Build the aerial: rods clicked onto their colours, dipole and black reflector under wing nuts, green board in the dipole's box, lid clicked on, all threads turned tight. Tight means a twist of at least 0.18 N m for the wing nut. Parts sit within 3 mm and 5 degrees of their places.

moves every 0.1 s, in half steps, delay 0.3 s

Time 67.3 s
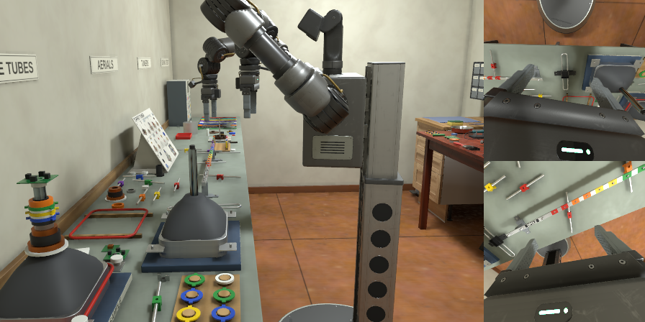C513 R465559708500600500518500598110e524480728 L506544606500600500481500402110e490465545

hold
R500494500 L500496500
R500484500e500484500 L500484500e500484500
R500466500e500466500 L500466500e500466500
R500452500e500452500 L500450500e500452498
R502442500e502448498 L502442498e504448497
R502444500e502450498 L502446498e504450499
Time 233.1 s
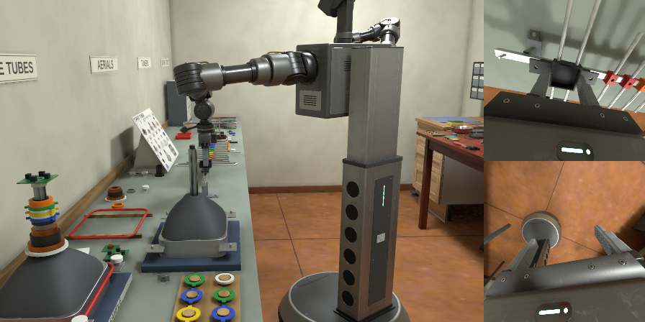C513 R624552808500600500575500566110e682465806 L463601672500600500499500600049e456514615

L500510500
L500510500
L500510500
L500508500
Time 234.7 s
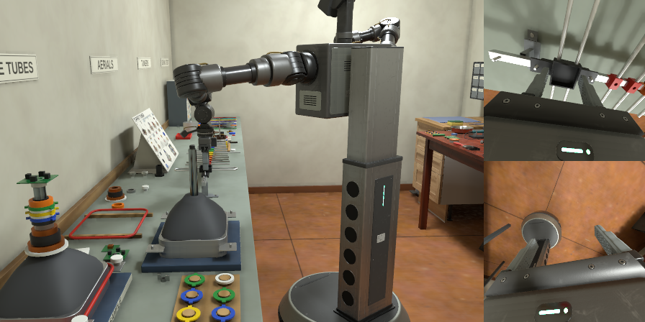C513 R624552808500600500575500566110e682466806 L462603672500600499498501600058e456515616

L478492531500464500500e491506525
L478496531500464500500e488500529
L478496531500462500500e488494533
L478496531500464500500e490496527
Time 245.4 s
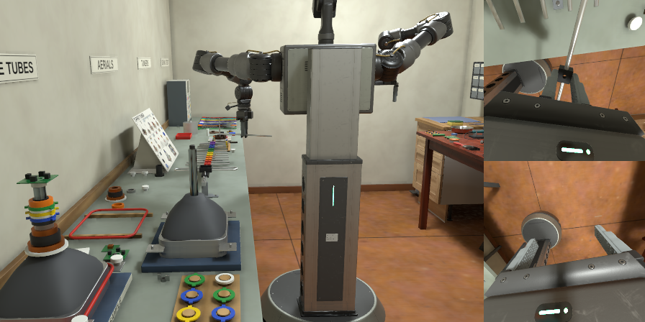C513 R673553783500600500599500512110e720465748 L502594801500600500534500594025e455501769

B422500497
B423500495
B424501494
B425501495
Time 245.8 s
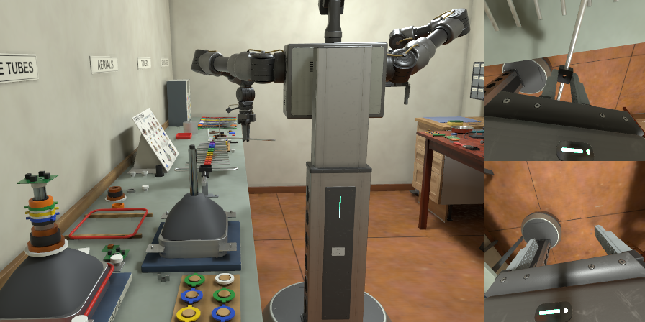C513 R675553749500600500599500511110e721465714 L504594770500600500535500594025e457501739

B428500496
B431500498
B434500497
B438500496
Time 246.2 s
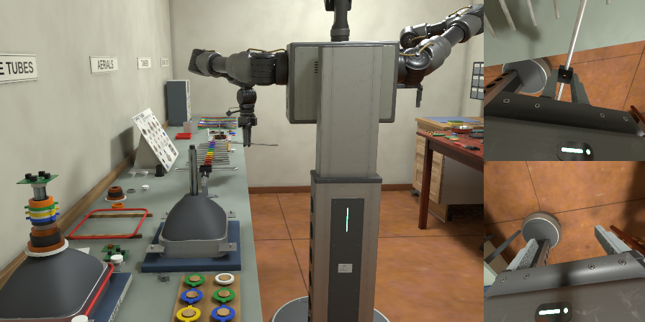C513 R676552716500600500600500509110e722465680 L505594739500600500537500593025e458501710

B442500496
B446500496
B452500496
B458500497
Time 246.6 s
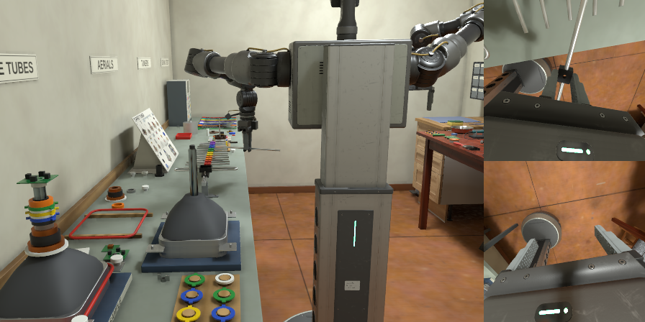C513 R675552688500600500600500509110e722465652 L505594712500600500537500593025e458501683

B463500497
B469500498
B475500499
B482500499
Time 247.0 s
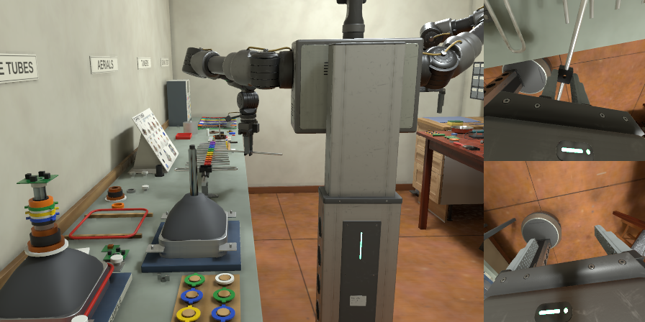C513 R676552667500600500600500507110e721465630 L506594693500600500538500592025e458501664

B489500500
B494500501
B499500508
B500500522
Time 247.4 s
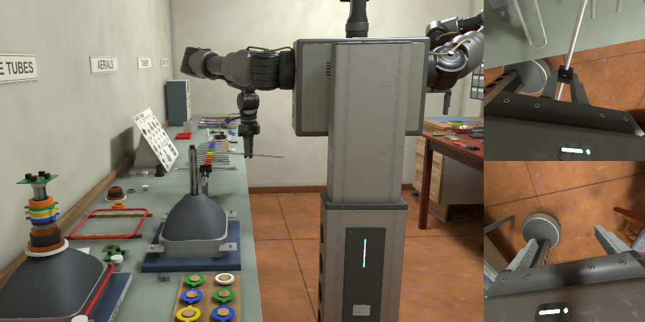C513 R676552655500600500600500507110e721465619 L506594682500600501539499592025e458501654

R498500502 L498500500 B501500540
L494500497 B500500555
B500500566
R496498501 B500500572
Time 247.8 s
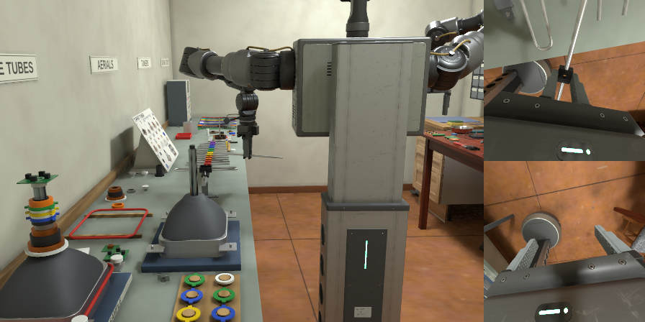C513 R674553656500600500600500509110e720465620 L503594680500600500537500593025e456501650

B500500573
B500500570
B500500563
B500500553
